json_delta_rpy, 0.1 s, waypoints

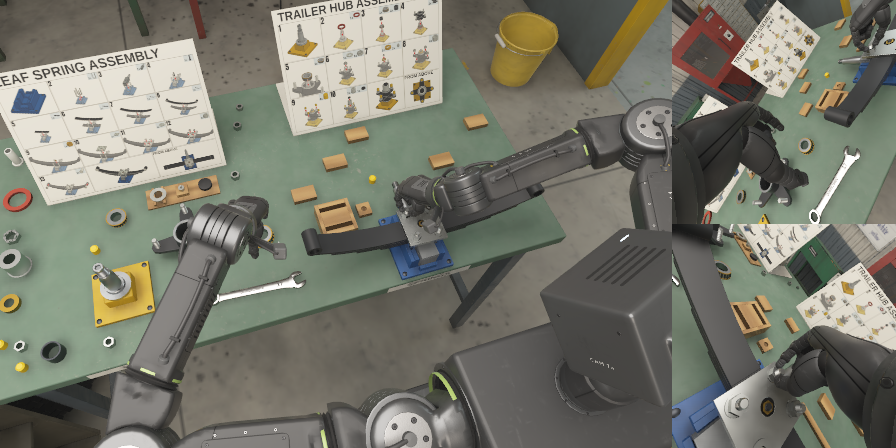R 482 -1 115, 0 -1 -100, 91 42 0, 1, tips 8 30 103, 16 50 105, 6 37 62, -9 35 55, -18 33 50. L 452 311 233, 0 0 -100, -90 43 0, 45, tips 13 0 104, 13 -79 106, 6 -37 62, -8 -34 55, -18 -33 50. Base. Camera 41 323 988, 45 -17 -88, -30 -95 3

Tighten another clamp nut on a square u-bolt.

{"right": {"position": {"x": 0.4, "y": -0.9, "z": -2.5}, "rotation": {"roll": 0.5, "pitch": 0.1, "yaw": -0.1}, "grip": 0.11, "thumb": {"thumb_x": -6.4, "thumb_y": -4.6, "thumb_z": 0.6}, "index": {"index_x": 7.5, "index_y": 4.2, "index_z": 0.7}, "middle": {"middle_x": 0.0, "middle_y": 0.0, "middle_z": -0.8}, "ring": {"ring_x": 0.0, "ring_y": 0.0, "ring_z": -0.8}, "little": {"little_x": 0.3, "little_y": 0.0, "little_z": -0.4}}, "left": {"position": {"x": 0.2, "y": 0.1, "z": -0.1}, "rotation": {"roll": -0.2, "pitch": -0.1, "yaw": 0.3}, "thumb": {"thumb_x": 0.0, "thumb_y": -0.1, "thumb_z": 0.0}, "index": {"index_x": 0.0, "index_y": -0.2, "index_z": 0.0}, "middle": {"middle_x": 0.0, "middle_y": 0.2, "middle_z": -0.7}, "ring": {"ring_x": -0.1, "ring_y": -0.1, "ring_z": -0.7}, "little": {"little_x": 0.2, "little_y": 0.0, "little_z": 0.1}}, "base": {"forward": -0.1, "left": 0.7, "turn_left": 0.0}}
